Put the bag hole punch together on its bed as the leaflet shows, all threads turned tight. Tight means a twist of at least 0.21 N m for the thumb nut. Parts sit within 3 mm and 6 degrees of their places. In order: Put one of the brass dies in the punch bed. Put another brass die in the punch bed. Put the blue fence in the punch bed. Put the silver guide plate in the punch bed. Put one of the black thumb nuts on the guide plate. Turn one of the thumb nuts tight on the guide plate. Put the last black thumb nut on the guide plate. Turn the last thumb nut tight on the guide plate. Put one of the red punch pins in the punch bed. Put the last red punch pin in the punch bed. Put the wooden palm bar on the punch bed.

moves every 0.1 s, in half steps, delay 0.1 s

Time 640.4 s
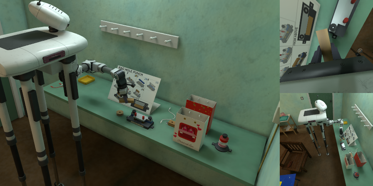C531 R492742621524597505485508402029e419698686

R580504422501546502500
R569516428497542503500
R558522440495536505500
R542528454491530504500
R528528470491522504500
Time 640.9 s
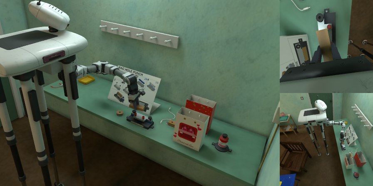C531 R508745605520598496454506412029e439697676

R514526485491514502500
R506522493495508503500
R500514500
R500506500
hold
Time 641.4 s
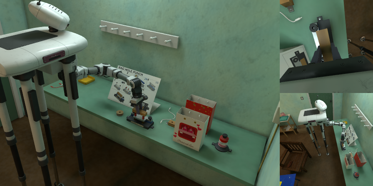C531 R511751602517598489445501416029e439700675

R500502500
hold
hold
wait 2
R499504498
R499508498
